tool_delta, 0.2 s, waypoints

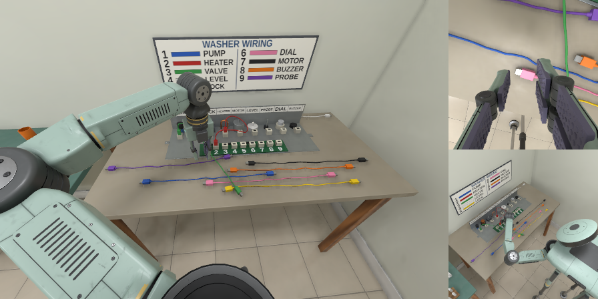R -82 416 439, -2 100 7, 93 -1 38, 29. Base. Head -5 42. Camera 553, 0 67 74, 100 0 0

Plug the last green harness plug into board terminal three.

R473543510500471490500 B500500500 E499500
